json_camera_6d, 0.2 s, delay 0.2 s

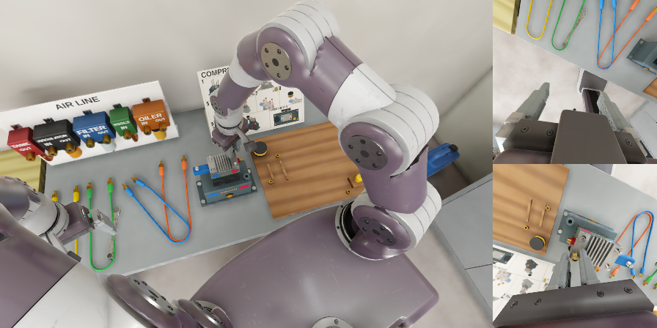R -43 -42 809, 0 47 88, -67 65 -35, 20. L -341 164 575, 0 48 88, 85 -46 25, 94. Base. Camera 906, 0 -48 -88
{"right": {"position": [-0.043, -0.042, 0.809], "rotation": [0.742, 0.590, -0.319, -0.671, 0.654, -0.351], "gripper": 0.020}, "left": {"position": [-0.341, 0.164, 0.575], "rotation": [-0.521, -0.749, 0.409, 0.854, -0.456, 0.252], "gripper": 0.094}, "base": [0.000, 0.000, 0.000]}

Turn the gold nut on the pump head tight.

{"right": {"position": [-0.043, -0.042, 0.809], "rotation": [0.986, -0.148, 0.078, 0.167, 0.866, -0.471], "gripper": 0.020}, "left": {"position": [-0.341, 0.164, 0.575], "rotation": [-0.521, -0.750, 0.408, 0.854, -0.456, 0.253], "gripper": 0.094}, "base": [0.000, 0.000, 0.000]}
